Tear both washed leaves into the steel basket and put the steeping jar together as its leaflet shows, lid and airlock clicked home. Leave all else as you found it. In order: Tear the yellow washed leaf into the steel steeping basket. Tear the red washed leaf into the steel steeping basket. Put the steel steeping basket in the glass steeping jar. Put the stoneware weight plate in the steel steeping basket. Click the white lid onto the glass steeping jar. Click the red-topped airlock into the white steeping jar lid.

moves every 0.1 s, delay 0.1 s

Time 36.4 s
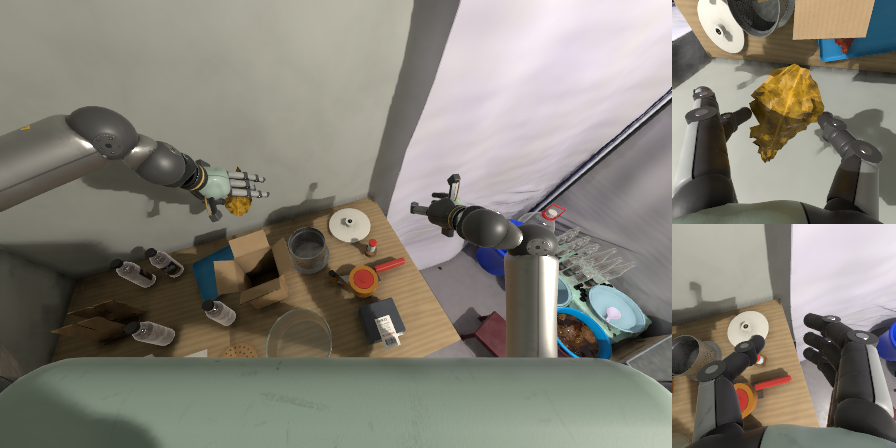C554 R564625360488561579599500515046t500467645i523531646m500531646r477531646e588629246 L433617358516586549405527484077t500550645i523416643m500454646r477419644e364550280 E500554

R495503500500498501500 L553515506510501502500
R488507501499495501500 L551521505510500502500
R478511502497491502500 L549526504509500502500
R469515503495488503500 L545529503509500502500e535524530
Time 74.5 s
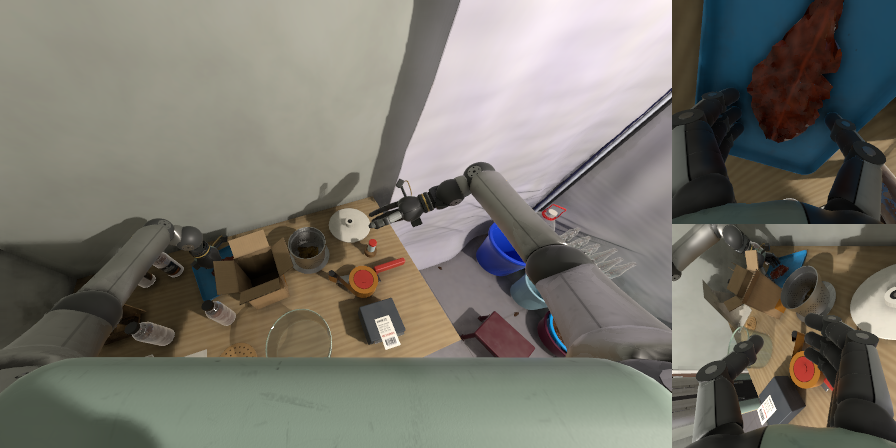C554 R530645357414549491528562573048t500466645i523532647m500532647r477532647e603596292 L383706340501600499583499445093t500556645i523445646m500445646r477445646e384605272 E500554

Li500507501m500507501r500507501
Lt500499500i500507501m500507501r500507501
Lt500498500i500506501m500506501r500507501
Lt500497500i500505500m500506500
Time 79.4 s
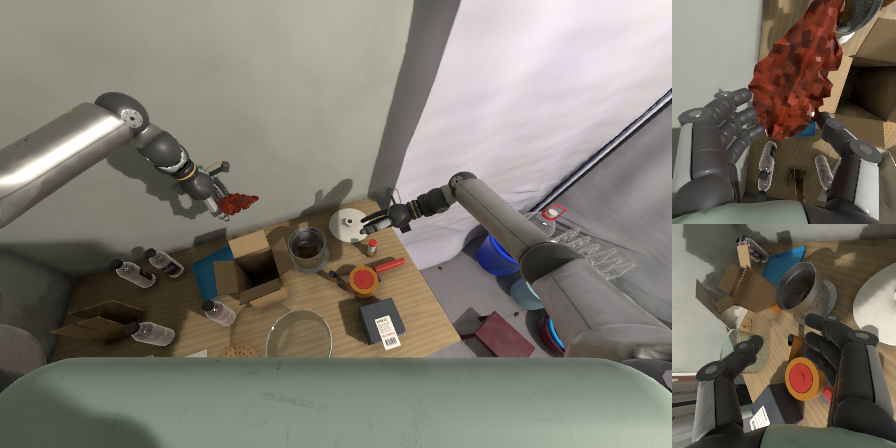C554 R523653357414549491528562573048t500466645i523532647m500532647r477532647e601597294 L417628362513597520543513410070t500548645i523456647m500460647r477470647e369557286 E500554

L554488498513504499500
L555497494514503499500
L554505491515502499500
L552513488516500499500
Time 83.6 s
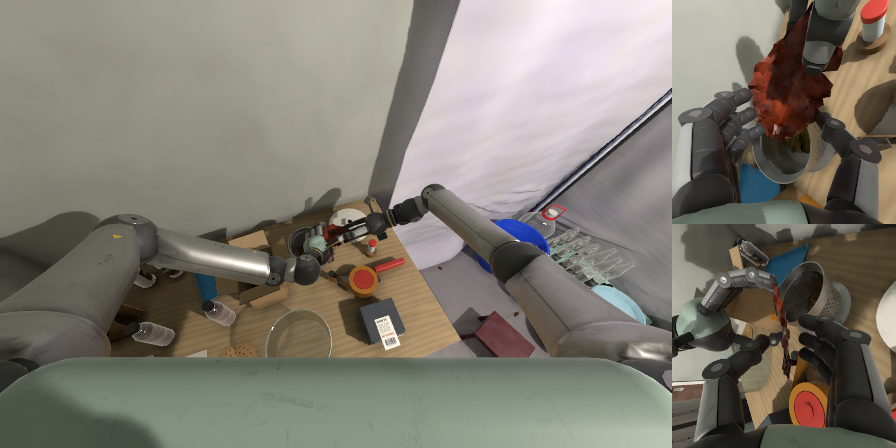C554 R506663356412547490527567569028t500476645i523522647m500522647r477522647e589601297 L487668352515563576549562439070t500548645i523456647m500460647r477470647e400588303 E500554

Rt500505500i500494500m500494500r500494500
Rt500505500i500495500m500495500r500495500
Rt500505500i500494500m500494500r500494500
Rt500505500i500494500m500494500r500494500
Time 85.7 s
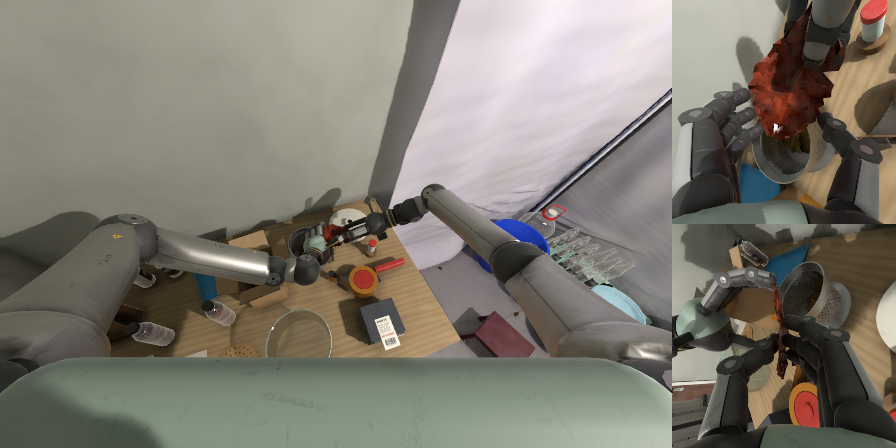C554 R506663356412547490528567569000t500490644i523507647m500505646r477508647e590601297 L487668352515563576549562439074t500550645i523454647m500458647r477468647e400588303 E500554

Li500499500m500499500r500499500
Lt500505500i500495500m500495500r500495500
Lt500509500i500492500m500490500r500488500
Lt500508500i500492500m500490500r500485500
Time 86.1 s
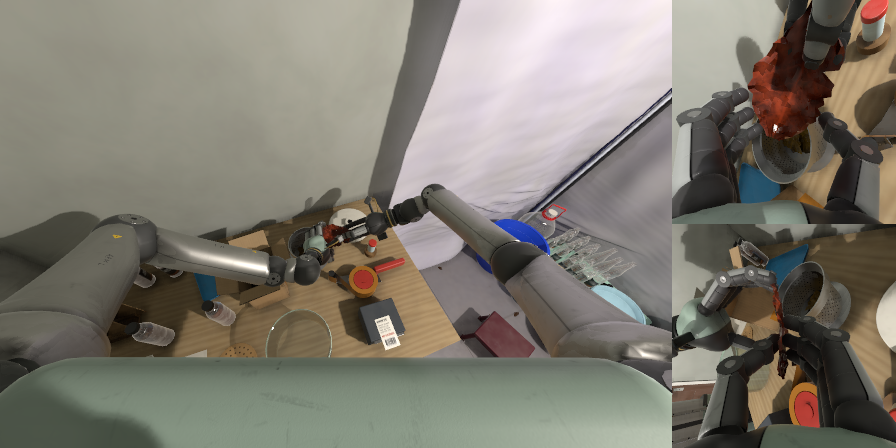C554 R506663356412547490527567569000t500490644i523507647m500505646r477508647e590601297 L487668352515563576549562439082t500553645i523450647m500454647r477463647e400588303 E500554

Lt500504500i500496500r500485500
Lt500501500r500489500
Lt500498500i500501499
Lt500497500
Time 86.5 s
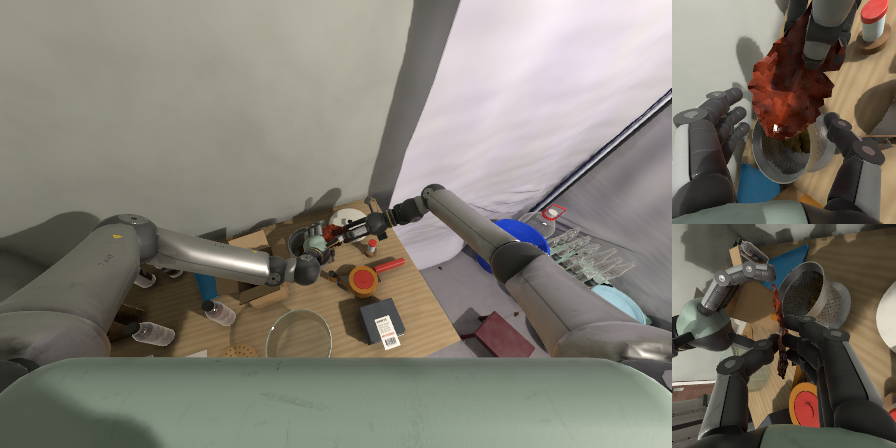C554 R506663356412547490527567569000t500490644i523507647m500505646r477508647e590601297 L487668352515563576549562439091t500556645i523447647m500448647r477448647e400588303 E500554

Lt500498500
R499499498502500500500 L499499499499501500500
R498499499506499501500 L498498500497503501500
R496499499510498502500 L495497502494505502500
R494499500515498502500 L493496503491507502500
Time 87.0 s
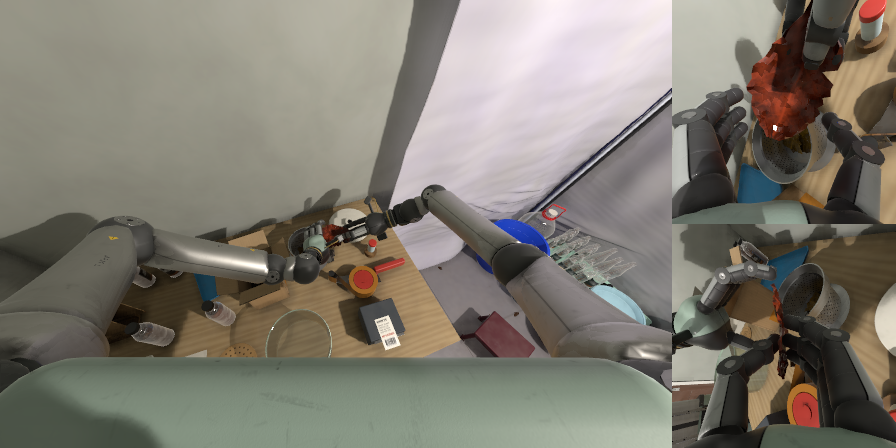C554 R505663357412546492525561575000t500490644i523507647m500505646r477508647e590602295 L486668353517567573545560434090t500555645i523447646m500448647r477447647e396589299 E500554

R494499501517498502500 L492496504489509503500t500496500i500504500m500503500r500502499
R494499500518498503500 L492496504489509503500t500493500i500507500m500507500r500505499
R494499501518498503500m500493497r500487494 L491497505489509503500t500490500i500510500m500510500r500509500
R494500501518498503500 L493497505488510504500t500490500i500511500m500511500r500510500
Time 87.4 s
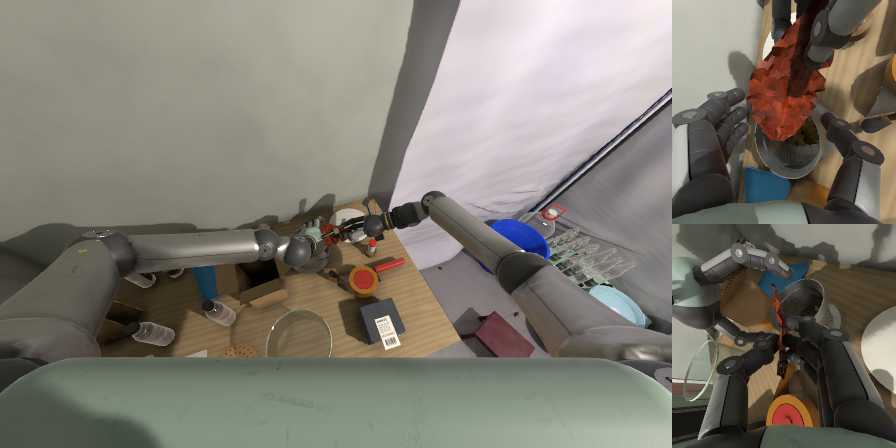C554 R503663357410544500521543588000t500490644i523507647m500505646r477508647e594605291 L484667355523576561535552422082t500551645i523451646m500452647r477451646e391589295 E500554

R494500502518497503500 L493496505488509504500t500492500i500512500m500512500r500511500
R494500502518497502500 L493497504488509503500t500494500i500512500m500512500r500512500
R493500502518498502500 L493497504489509503500t500494500i500512500m500512500r500512500
R493500501518498503500 L493496504489509504500t500493500i500505500m500505500r500510500e509485515
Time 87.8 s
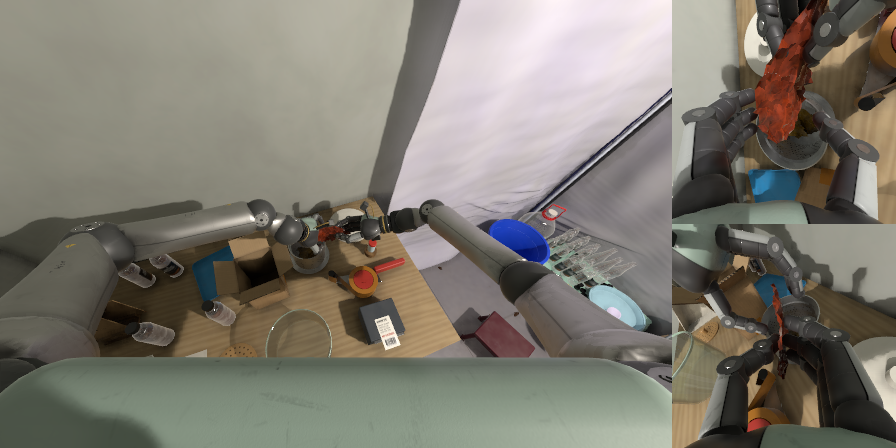C554 R500663359409540507516519597000t500490644i523507647m500505646r477508647e594607288 L480666357526586543521539410060t500543645i523465646m500465647r477464647e392585299 E500554

R493500501518498503500 L494495505489509504500t500491500i500505500m500505500r500505500e512484517
R494499502518498503500 L494496505488509503500t500490500i500503500r500504500
R495500501516498503500 L495497504490508503500t500495499i500504499m500505499
R496500501512498502500 L496497503493506502500t500499500i500501500m500501500r500501500
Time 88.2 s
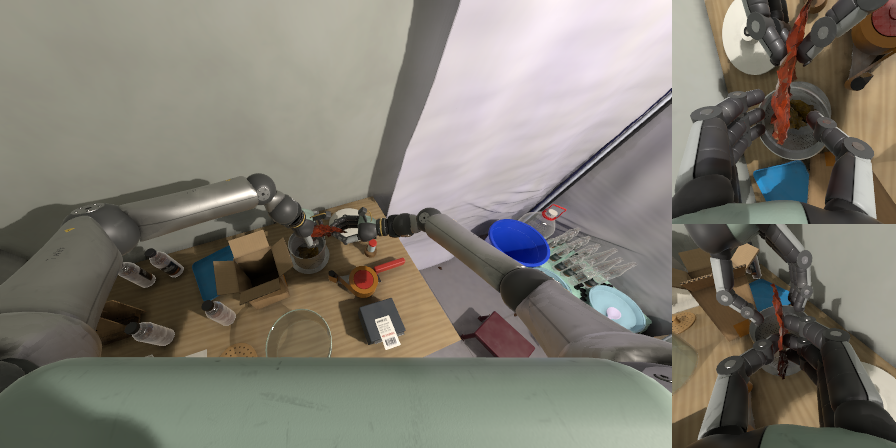C554 R497663360406532514512490599000t500490644i523507647m500505646r477508647e594609285 L477665359526594523505522403043t500533645i523471646m500472647r477472647e396579305 E500554

R497499500508499501500e498498504 L497498501495504501500t500498500
Lt500495499i500502500m500502500r500503499
R500499499 Lt500487497i500506499m500506499r500506499
Lt500498500i500500501m500499500r500499500
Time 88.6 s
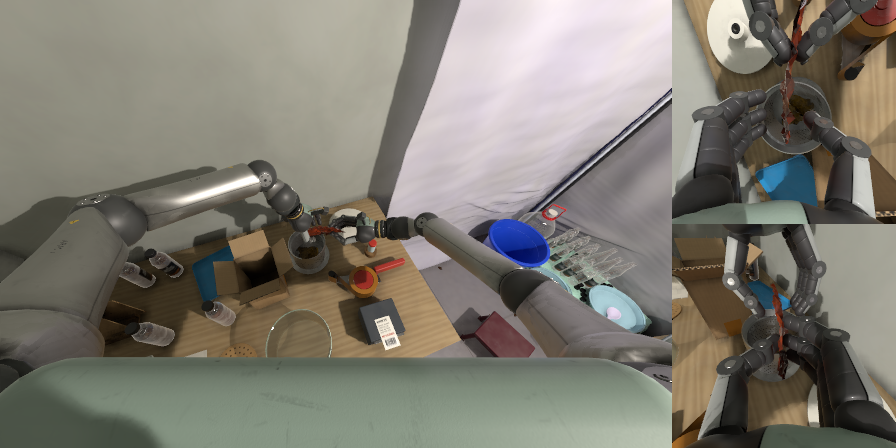C554 R497664361406530515511483598000t500490644i523507647m500505646r477508647e594609286 L477665359526595518502518402040t500530644i523472646m500473647r477473646e398578306 E500554

Ri500488495m500494498r500486494 Lt500498501i500502501m500501501r500501501
Lt500501501m500501500
Lt500493499i500505499m500505499r500505499
Lt500498501i500503500m500503500r500502500
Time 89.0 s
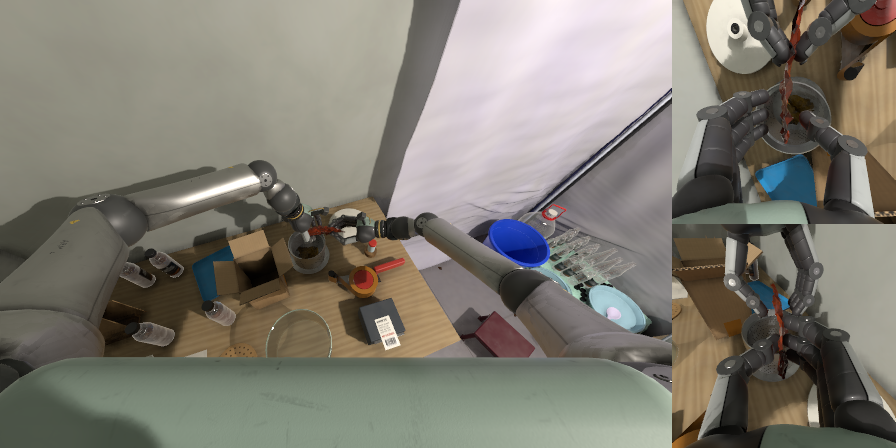C554 R496664361406530516511484598000t500490644i523507647m500505646r477508647e594609286 L477665359526595518502518402032t500526644i523476647m500476646r477475647e398578306 E500554

Lt500495499i500504499m500503499r500503499
Lt500490497i500507499m500506499r500506499
Lt500498500i500502500m500502500r500502500
Lt500498501i500504501m500503501r500503501
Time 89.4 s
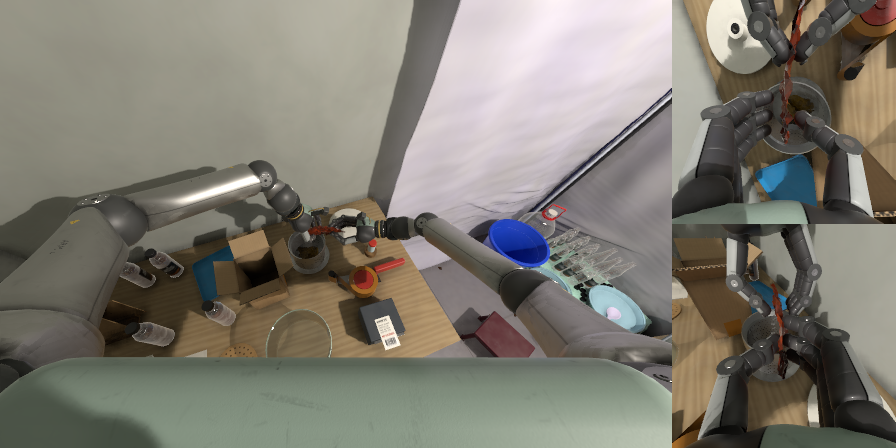C554 R496664361406530516511484598000t500490644i523507647m500505646r477508647e594609286 L477665359526595518502518402020t500519643i523481646m500481646r477480646e398578306 E500554

Lt500499502i500504501m500503501r500503501
hold
Lt500496501i500506500m500505500r500505500
Lt500495500i500506500m500505500r500505500
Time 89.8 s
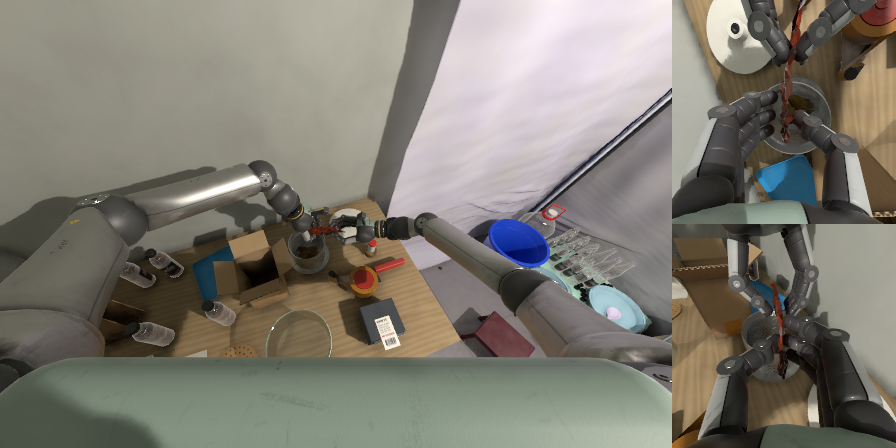C554 R496664361406530516511484598000t500490644i523507647m500505646r477508647e594609286 L477665359526595518502518402015t500517645i523486647m500484647r477484647e398578306 E500554

Lt500495500i500506500m500505500r500505500
Lt500495500i500506500m500505500r500505500
Lt500495500i500506500m500505500r500505500
Lt500495500i500506500m500505500r500505500
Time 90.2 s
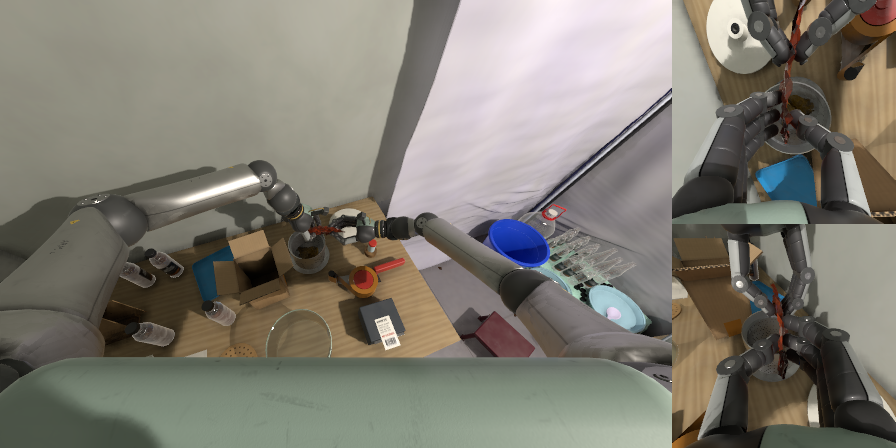C554 R496664361406530516511484598000t500490644i523507647m500505646r477508647e594609286 L477665359526595518502518402004t500512645i523492648m500490647r477489647e398578306 E500554

Lt500499500i500501499m500505500r500505500
Lm500505500r500506500
Lt500494498i500506498m500502499r500502499
Lt500486494i500511496m500505497r500505497
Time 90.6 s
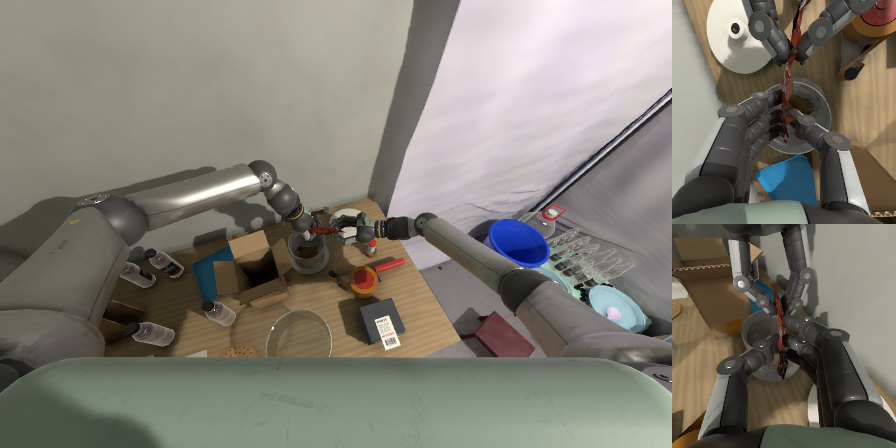C554 R496664361406530516511484598000t500490644i523507647m500505646r477508647e594609286 L477665359526595518502518402000t500512645i523492647m500494647r477494647e398578306 E500554

Lt500479489i500514494m500508495r500508495
Lt500479489i500514494m500509495r500509495
Li500514494m500509496r500510496
Lr500510496
Ri500487494m500495498r500486493
Li500514494
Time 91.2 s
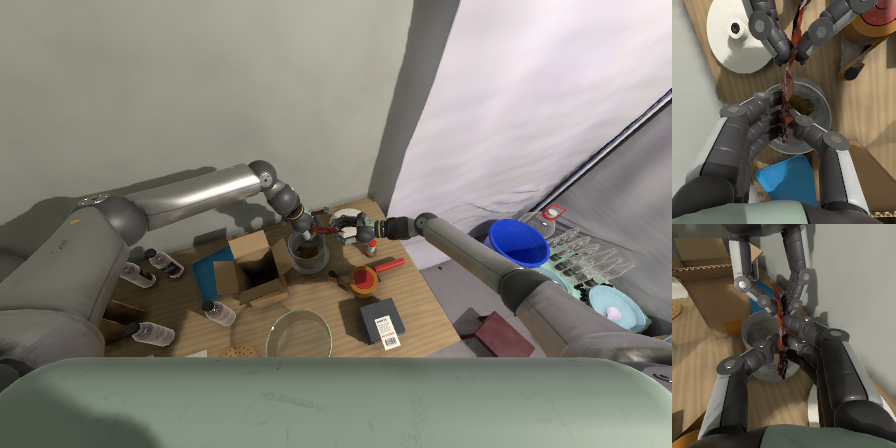C554 R496664361406530516511484598000t500490644i523507647m500505646r477508647e594609286 L477665359526595518502518402000t500509644i523493647m500494646r477494646e398578306 E500554

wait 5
R503499499 L498499498
R507498499 L496499498
R509498499 L495499499
R510499500 L495499500
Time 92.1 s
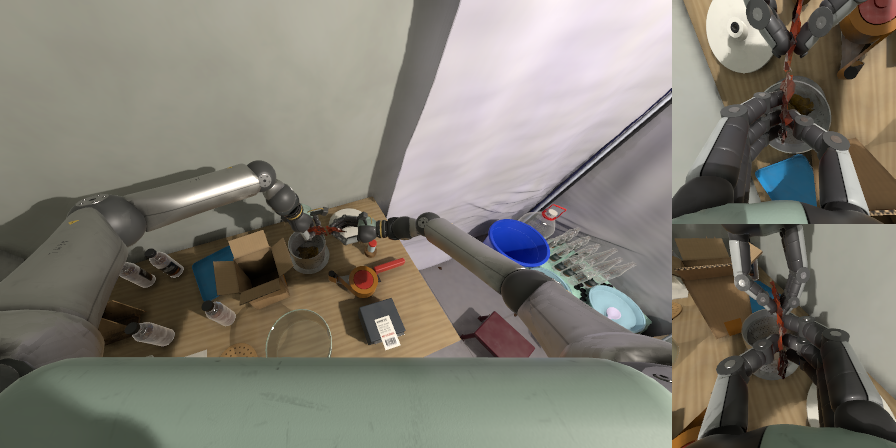C554 R499663361406530516511484598000t500490644i523507647m500505646r477508647e596609285 L475665359526595518502518402000t500509645i523494647m500494646r477493646e397578306 E500554

R510501505 L497495501503500501500
R512502511 L499491503506500502500
R511502513 L501488506510499503500
R510502513 L502486509514497504500
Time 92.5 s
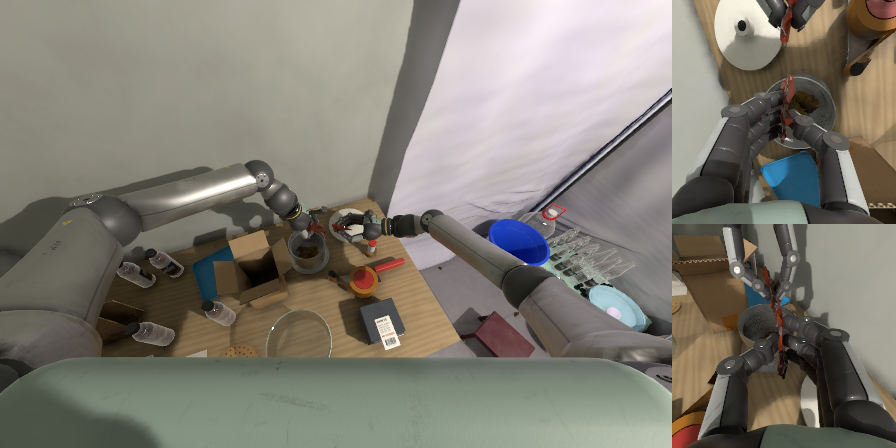C554 R504665366406530516511484598000t500490644i523507647m500505646r477508647e595607288 L475661362523593529502529404000t500509645i523494647m500494646r477493646e396577305 E500554

R506501507 L502487508517495505500
L502491507518494505500
L502497504517492506500
L502502501515490507500
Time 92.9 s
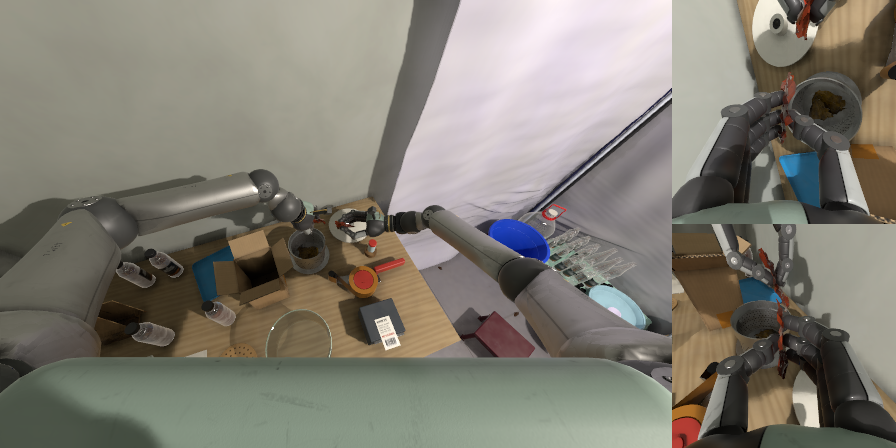C554 R505665368406530515511484598000t500490644i523507647m500505646r477508647e594606290 L475658365513586550507549413000t500509645i523494647m500494646r477493647e396579305 E500554

L502505498514488507500r500512494
L499510495512487506500
L496512492510485506500e522530495
L494514488508483506500e524544485
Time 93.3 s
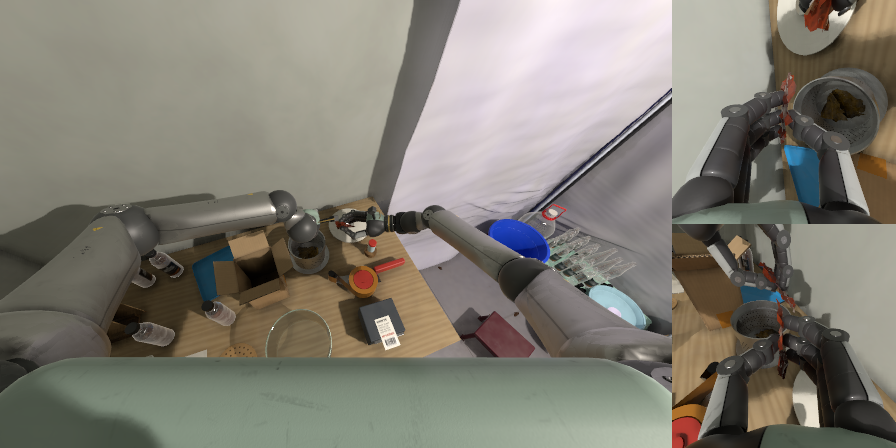C554 R505665368406530516511484598000t500490644i523507647m500505646r477508647e593606290 L474663364490575565519566427000t500509645i523494647m500495646r477493646e403588304 E500554

L492516485506483507500e523550478
L489518484504484507500e520544475
L490515487503488505500e514529481
L493510491502493504500e508515490
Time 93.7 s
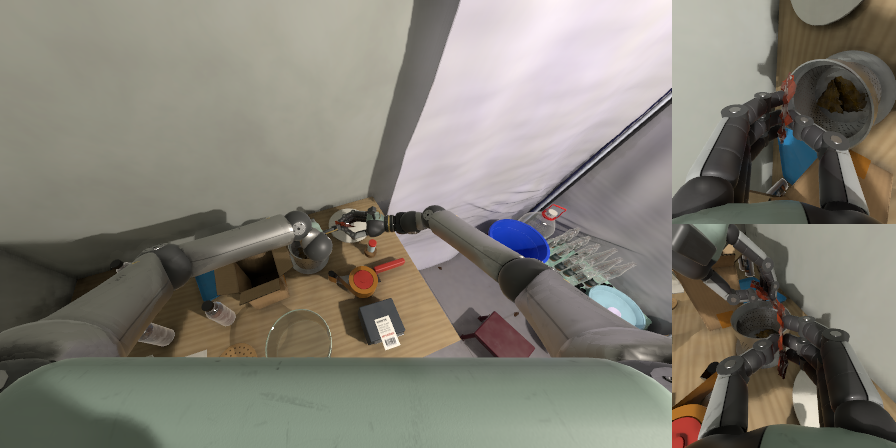C554 R505665368406530516511484598000t500490644i523507647m500505646r477508647e593605290 L470669359471570565527571435000t500509644i523494647m500495646r477493646e411606295 E500554

L496505495501496502500e505506496
hold
hold
hold
hold
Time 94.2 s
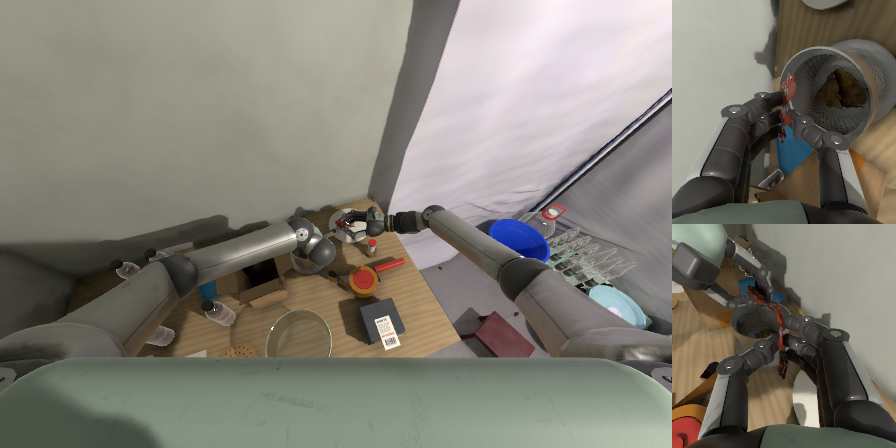C554 R505665368406530516511484598000t500490644i523507647m500505646r477508647e593606290 L469670358469569565528572436000t500509644i523494647m500495646r477493646e412608293 E500554

L500504498
L500511497
L500514497e499492507
L500513497t500485493i500509496m500506498r500509496e498494504
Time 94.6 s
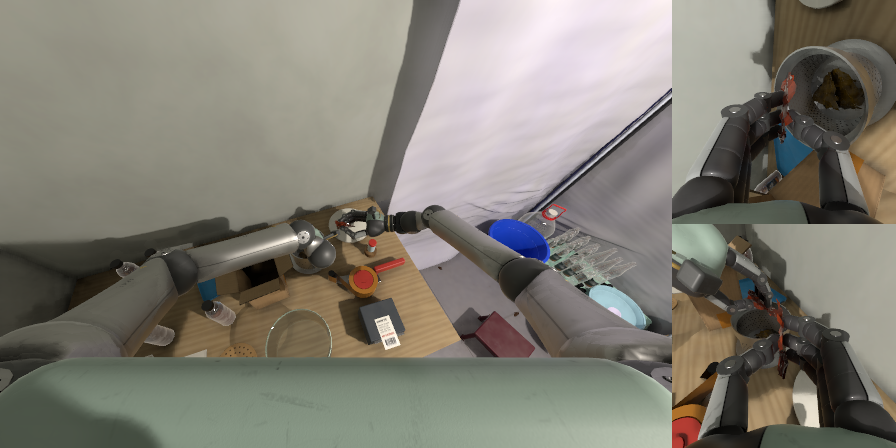C554 R505665368406530516511484598000t500490644i523507647m500505646r477508647e593606290 L470674357468569565527572436000t500509645i523494647m500495646r477493646e412606295 E500554

L499507497t500495498i500503499m500502499r500503499
Rm500496499r500485493 Lt500501500i500499500m500499500r500499500
hold
Lt500501500i500499500m500499500
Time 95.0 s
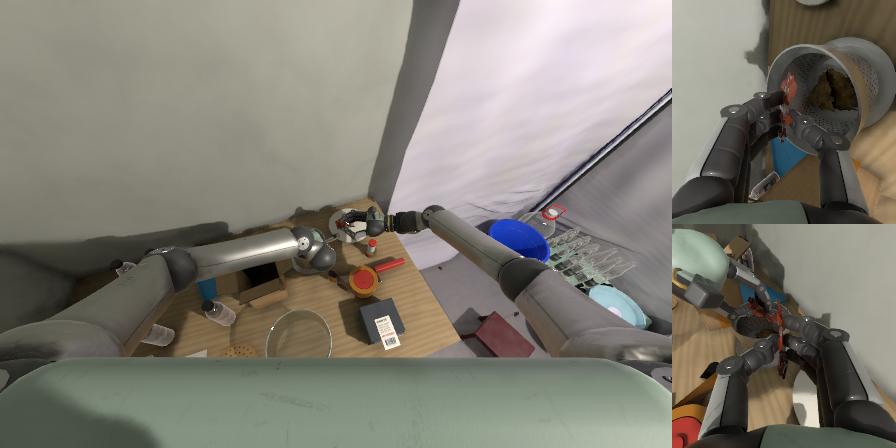C554 R505665368406530516511484598000t500490644i523507647m500505646r477508647e593606290 L469676357469569565527572436001t500511645i523493648m500493646r477491647e412605295 E500554

Lr500499500
Lt500503500i500497500m500497500r500497500
L500499499t500507499i500492499m500493500r500494500
Lt500511499i500489499m500489500r500491499
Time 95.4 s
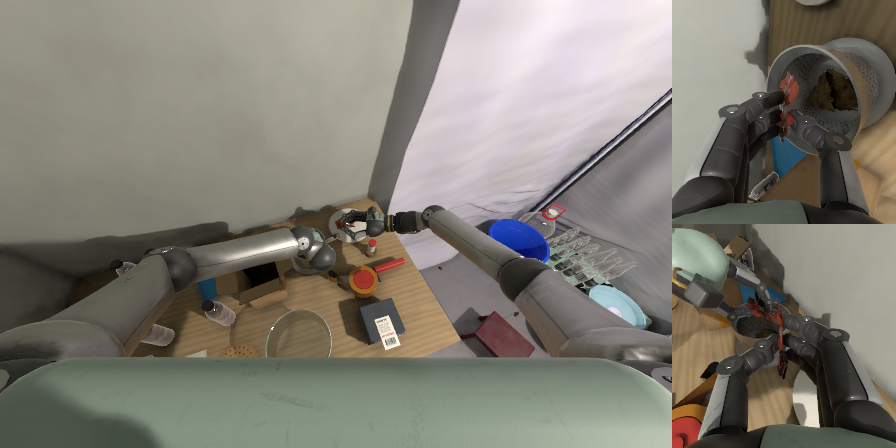C554 R505665368406530516511484598000t500490644i523507647m500505646r477508647e593606290 L469676357469569565527572436008t500515645i523488647m500489646r477487647e411605295 E500554

Lt500512500i500487500m500487501r500489500
Lt500511500i500488500m500488500r500489500
Lt500506500m500492500
hold
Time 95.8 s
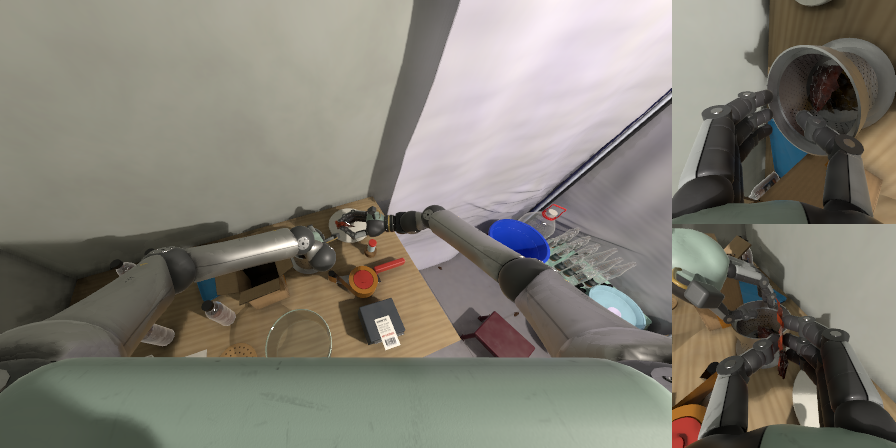C554 R505665368406530516511484598000t500490644i523507647m500505646r477508647e593606290 L469676357469569565528572436032t500526645i523476647m500476646r477476647e412605295 E500554

Lt500501500
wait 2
R499499499 L499498499t500502500i500499500m500498500r500498500
R496500498502500499500 L497493500t500506500i500495500m500494500r500495500
R493500497505500498500 L495485500500500499500t500509500i500492500m500491500r500491500
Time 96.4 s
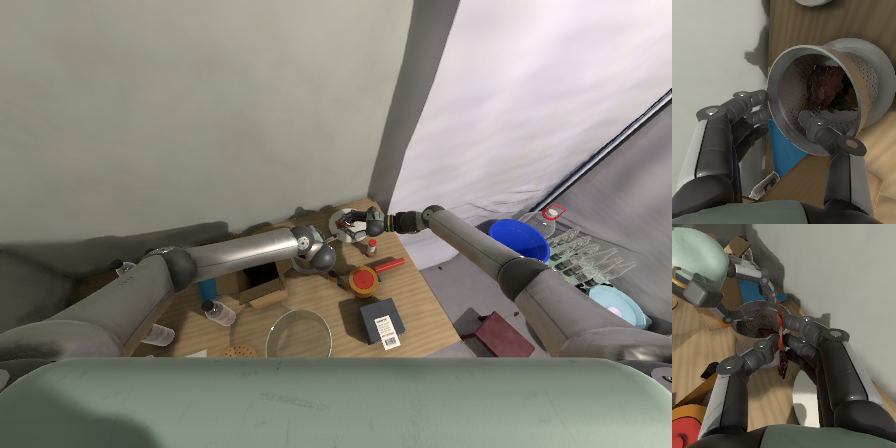C554 R505665368406530516511482598000t500490644i523507647m500505646r477508647e593606290 L469675357469569565528572436037t500528645i523473647m500473646r477474647e411605295 E500554

R488500495508501496500 L491474501501499498500t500511500i500489500m500489500r500489500
R483500493511501494500 L487464503501498497500t500509500i500491500r500491500
R479499492514501493500 L482458504501498496500
R477499492515502492500 L479454505502498496500
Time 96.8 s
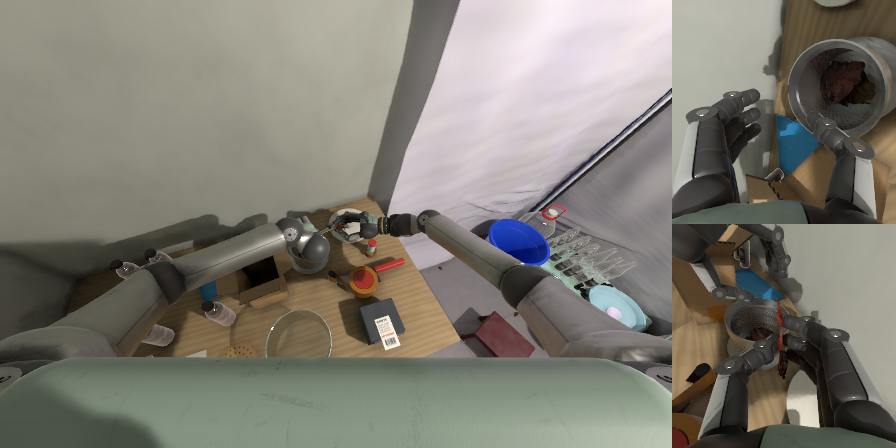C554 R497665365409535523510464593000t500490644i523507647m500505646r477508647e595609286 L463659359471570565533571438057t500538645i523463647m500463646r477463647e405611286 E500554

R477498493515502492500 L476454507503497495500t500502500
R477498493516501491500 L473456508503497494500m500499500e500517475
R478498493515501491500 L469462510503497493500
R478499493515501491500 L465467511503496492500
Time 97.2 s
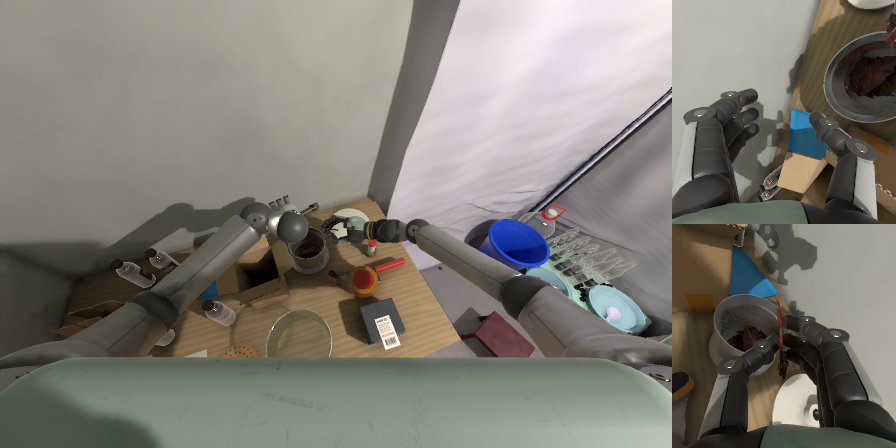C554 R489665364414540532506445583000t500490644i523507647m500505646r477508647e594612283 L453643363475571566541570441059t500539645i523462647m500463646r477462647e404618274 E500554

R477500492515501491500 L463480511503495493500
R477501492515501491500e492505499 L466494510503496493500
R478504493514501491500 L474503508502497494500
R478507494514501491500 L484506505501498496500
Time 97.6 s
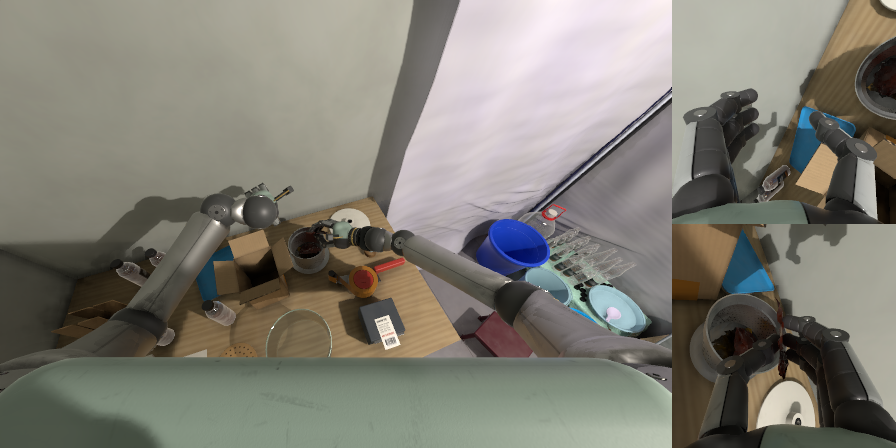C554 R478667361421543544496426567000t500490644i523507647m500505646r477508647e591614282 L438640368479571567553566447059t500539645i523462647m500462646r477462647e396616269 E500554

R479511493513501491500 L493504502
R483511494512501492500
R488510494509500494500
R492507495506500496500t500514494i500490495m500497499r500489495
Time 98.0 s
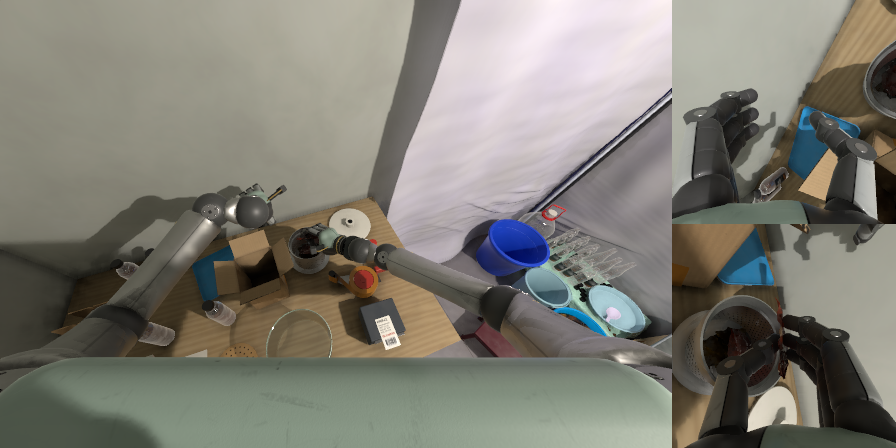C554 R471672359426544551488417555000t500490644i523507647m500505646r477508647e585618280 L437641368479571567553566447059t500539645i523462647m500462646r477462647e393613270 E500554

R497503498t500505498i500496498m500499499r500496498
Rt500499500i500501500m500501500r500501500
hold
Rt500499500i500501500m500501500
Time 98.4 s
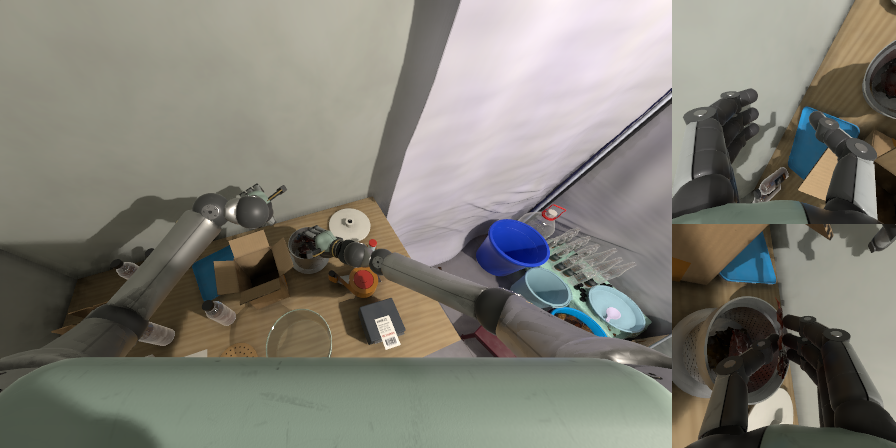C554 R470672359427544551488417554000t500488645i523509647m500506647r477510647e584619280 L437641368479571567553566447059t500539645i523462647m500462646r477462647e393613270 E500554

Ri500501500m500501500r500501500
Rt500498500i500503500m500503500r500503500
Rt500493499i500508499m500509500r500508499
Rt500489500i500510500m500513500r500510500
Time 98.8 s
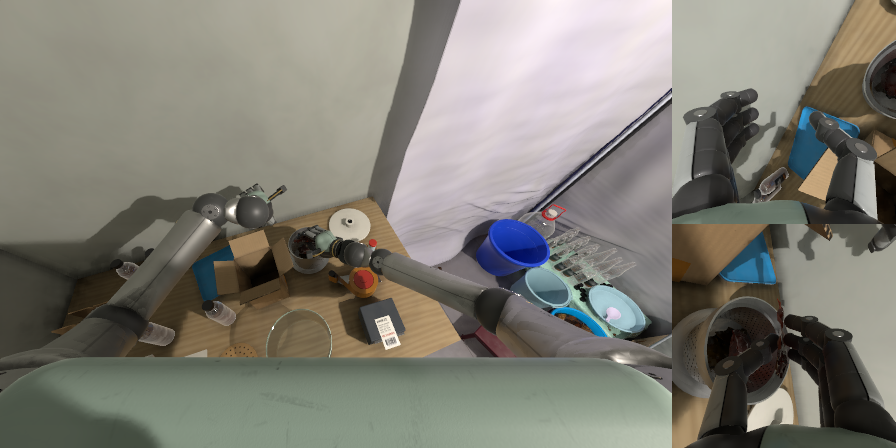C554 R470672359427544551488417554009t500484644i523513646m500511646r477514647e584619280 L437641368479571567553566447059t500539645i523462647m500462646r477462647e392613270 E500554

Rt500487500i500512500m500515500r500511500
Rt500489500i500510500m500512500r500509500
Rt500494500
Rt500498500
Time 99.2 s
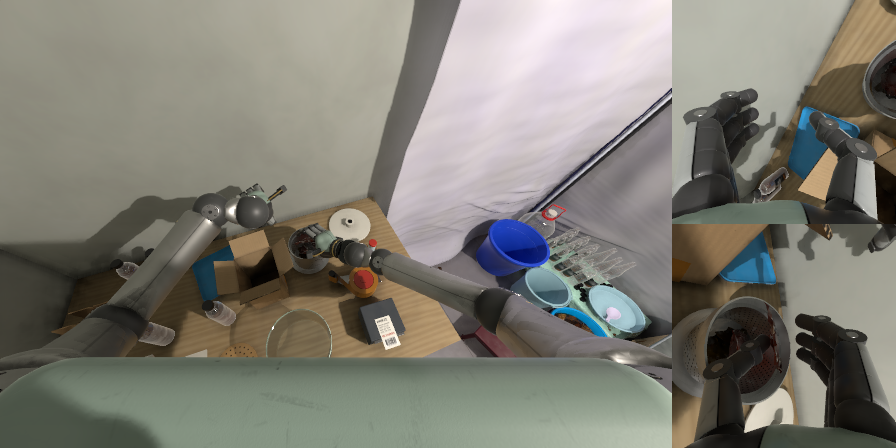C554 R470672359427544551488417554032t500473645i523524647m500524646r477523647e584619280 L437641368479571567553566447059t500539645i523462647m500462646r477462647e393613270 E500554

hold
Rr500501500
hold
hold
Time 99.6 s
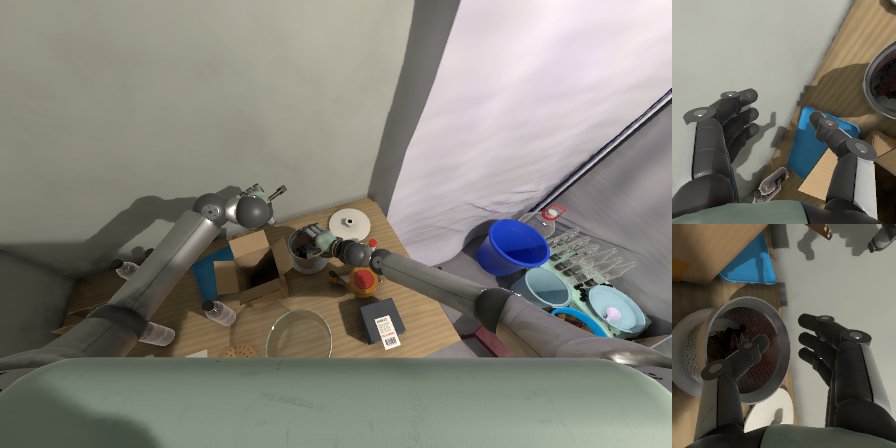C554 R470672359427544551488417554034t500473645i523525646m500525647r477525647e584619280 L437641368479571567553566447059t500539645i523462647m500462646r477462647e393613270 E500554

R506498499 L500499500500498498500t500497500i500504500m500503500r500504500
R513497499499501501500 L500499501500496496500t500495500i500505500m500505500r500505500
R522495499499502502500 L500498501500494494500i500505500r500505500
R530493499498503503500 L500498502499491493500t500495500i500505500m500505500r500505500
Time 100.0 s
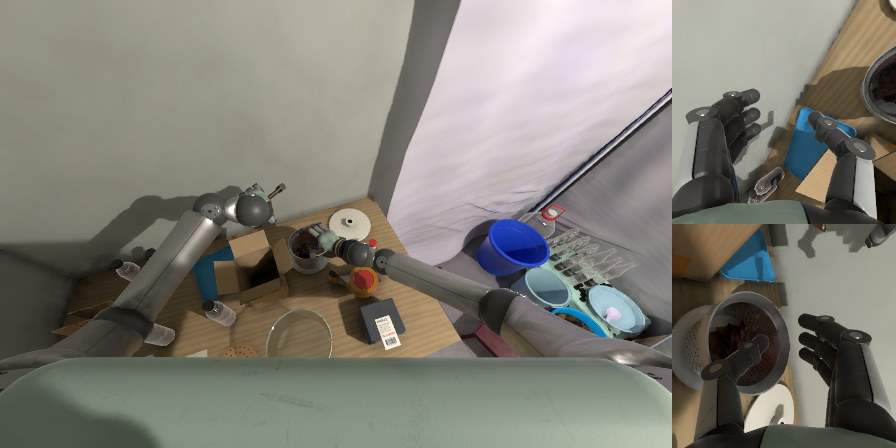C554 R477671359427544552490417555034t500473645i523525646m500525647r477525647e588618278 L437641369479573566561562451051t500536645i523467647m500466646r477467647e396616269 E500554

R538490499497504504500e528491491 L499498504499489491500t500495500i500505500m500505500r500505500
R541491499497504504500e530489491 L499498504499488490500t500498500i500501500m500501500r500501500
R538498500498503503500 L499497505499487489500t500491498i500505499m500504499r500505499
R531507499498502503500 L499498504498487489500t500498500i500502500m500502500r500501500
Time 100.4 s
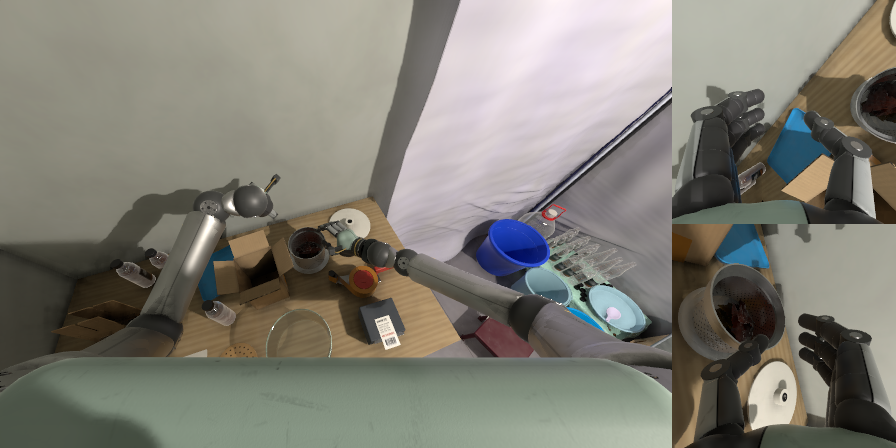C554 R493669359427542554498419559034t500473645i523525646m500525647r477525647e600614274 L436640372480578560579549463042t500530644i523471647m500470646r477471646e410624268 E500554

R522510499498502502500 L498498504498487491500t500495499i500504499m500503499r500503499
R513508499 L498499503499489493500t500501501i500499500m500500501r500500501
R505504499500501501500 L498498502500492494500i500499500
L498498501500495496500t500502501
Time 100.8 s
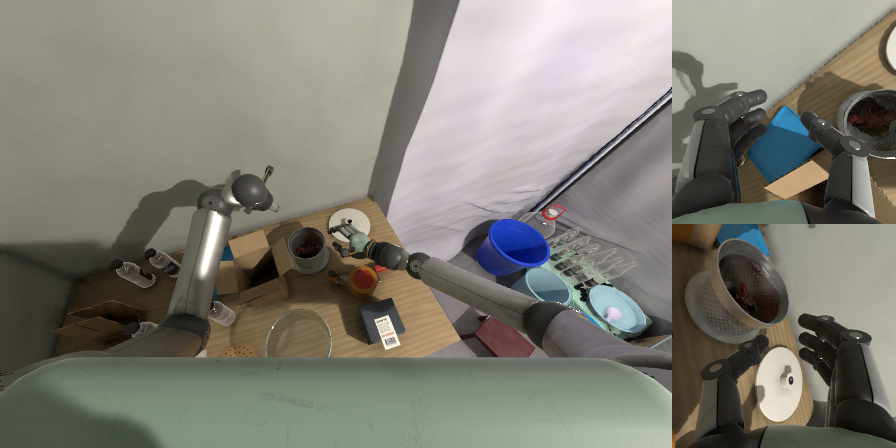C554 R498672359428541555500420560034t500473645i523525646m500525647r477525647e603614271 L435640373480581555588540474042t500530645i523471646m500471647r477471647e419626269 E500554

L499498500500497499500
L500499499500499500500r500500499
hold
hold
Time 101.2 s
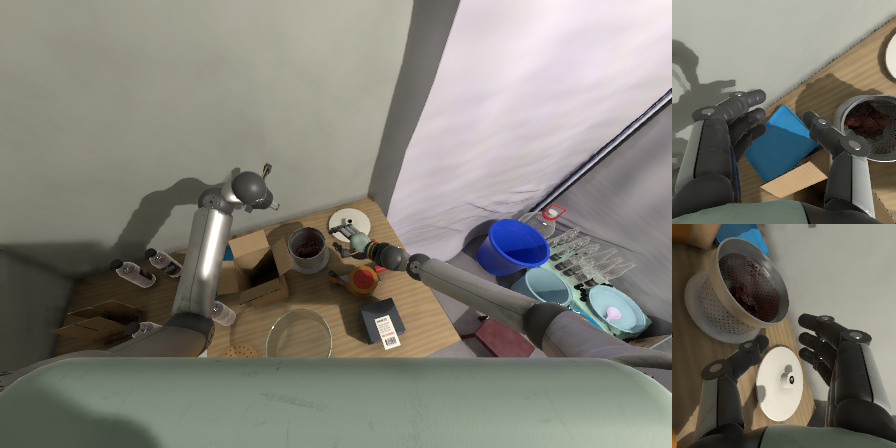C554 R498672359428541555500420560034t500473645i523525646m500525647r477525647e602614271 L435640373479581555589539475042t500531645i523471646m500471647r477471646e420626269 E500554

hold
B496493500
B489482499
B481469499
B474459499
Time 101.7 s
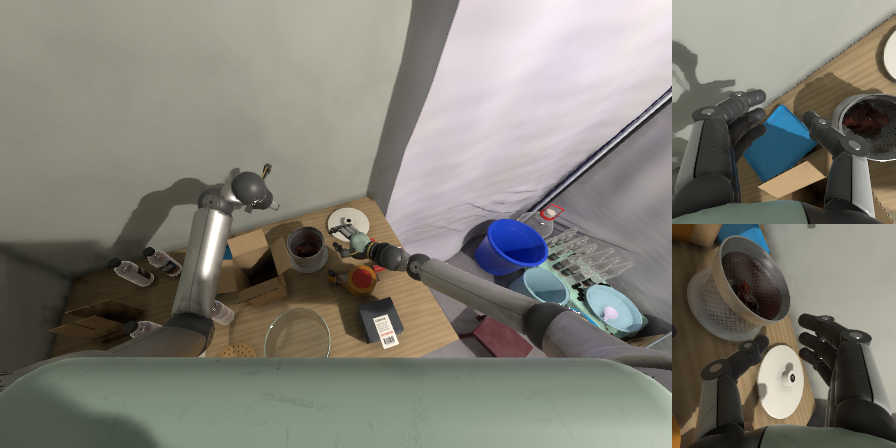C555 R499672358428542555500420560034t500473645i523525646m500525647r477525647e608614268 L436641373480581554589539475042t500531645i523471646m500471647r477471646e425626266 E500554

B470453499
B469450498
B470452498
B473457499
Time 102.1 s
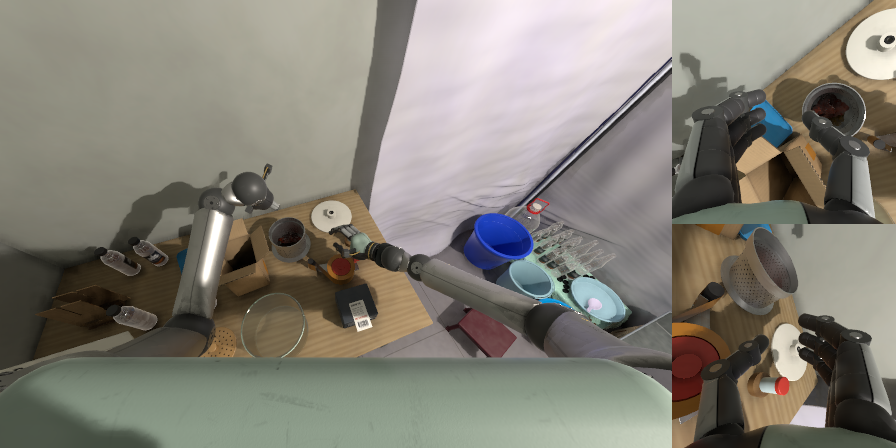C554 R498672359428541555501420560034t500473645i523525646m500525647r477525647e604614270 L435639373479581555588540475042t500531645i523471646m500471647r477471646e422626268 E500554

B479467499
B486478499
B494490500
hold
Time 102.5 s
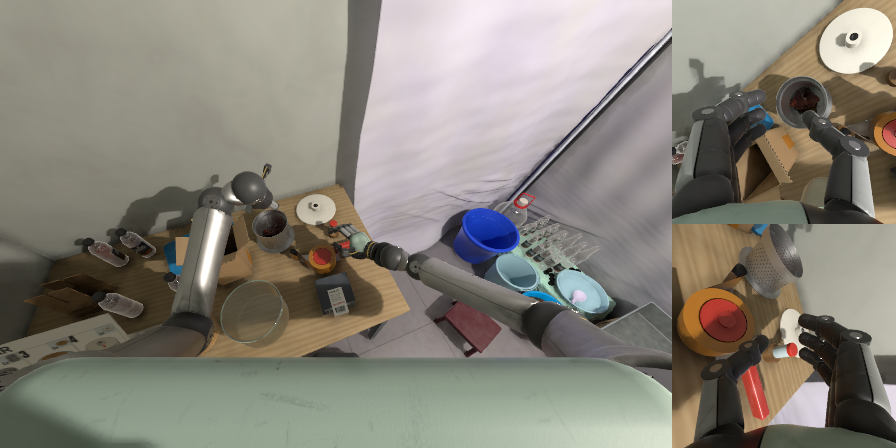C554 R497672360428541555501420560034t500473645i523525646m500525647r477525647e600614272 L434640374479581555588540475042t500531645i523471646m500471647r477471646e418626271 E500554

hold
hold
hold
hold
